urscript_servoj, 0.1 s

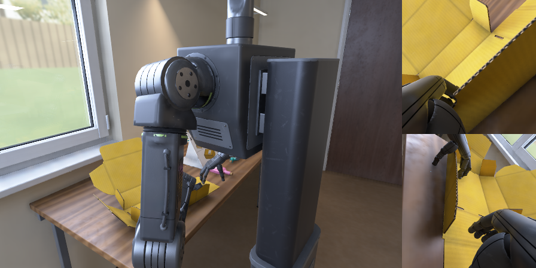R joints 49 74 -107 119 17 -15 34, 305 -228 53, 1 0 -100, 59 81 1, 79, tips 13 -6 104, 17 85 105, 3 86 105, -11 86 102, -23 84 88. L joints -9 17 -51 109 -28 -67 55, 316 24 12, 3 0 -100, -100 8 -3, 77, tips 13 3 105, 16 -83 106, 2 -91 104, -10 -81 102, -23 -80 90. Torso joints 811. Base. Camera -269 504 552, 63 -72 -29, -75 -66 -1
servoj([0.8491, 1.2858, -1.8705, 2.0751, 0.2986, -0.2655, 0.5873]) # right
rq_move(4) # right
set_thumb([0.013, -0.006, 0.104]) # right
set_index([0.017, 0.085, 0.105]) # right
set_middle([0.003, 0.086, 0.105]) # right
set_ring([-0.011, 0.086, 0.102]) # right
set_little([-0.023, 0.084, 0.088]) # right
servoj([-0.1555, 0.2930, -0.8988, 1.9083, -0.4829, -1.1625, 0.9632]) # left
rq_move(12) # left
set_thumb([0.013, 0.003, 0.105]) # left
set_index([0.016, -0.083, 0.106]) # left
set_middle([0.002, -0.091, 0.104]) # left
set_ring([-0.010, -0.081, 0.102]) # left
set_little([-0.023, -0.080, 0.090]) # left
set_torso([0.811])
set_base([0.000, 0.000, 0.0000])

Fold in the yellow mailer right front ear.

servoj([0.7547, 1.3816, -1.8874, 2.1314, 0.1994, -0.1938, 0.5283]) # right
rq_move(2) # right
set_thumb([0.014, -0.006, 0.105]) # right
set_index([0.018, 0.086, 0.105]) # right
set_middle([0.003, 0.085, 0.105]) # right
set_little([-0.024, 0.086, 0.087]) # right
servoj([-0.1470, 0.2919, -0.8976, 1.8880, -0.4494, -1.1582, 0.9516]) # left
rq_move(16) # left
set_index([0.018, -0.084, 0.105]) # left
set_middle([0.003, -0.086, 0.105]) # left
set_ring([-0.011, -0.081, 0.102]) # left
set_little([-0.023, -0.082, 0.089]) # left
set_base([0.000, 0.000, -0.0001])
